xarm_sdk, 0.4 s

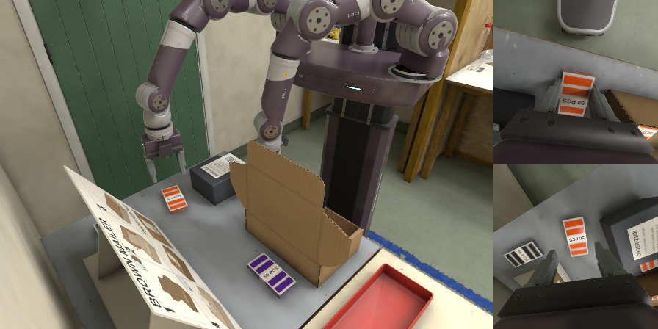R 552 -268 103, 0 0 -100, -90 43 0, 70. L 366 -57 14, 0 1 -100, 10 99 1, 51. Base. Camera 986 385 643, -63 -53 -57, -63 78 -3
right.set_servo_cartesian([552.0, -268.2, 103.5, -179.9, 0.0, -115.6])
right.set_gripper_position(633)
left.set_servo_cartesian([366.3, -57.1, 14.2, 179.5, -0.3, 174.0])
left.set_gripper_position(461)
base.move(0.0, 0.0, 0.0)

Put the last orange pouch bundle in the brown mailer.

right.set_servo_cartesian([552.0, -266.2, 74.1, -179.9, 0.1, -115.6])
left.set_servo_cartesian([366.1, -56.9, 42.3, 179.5, -0.4, 174.2])
left.set_gripper_position(381)
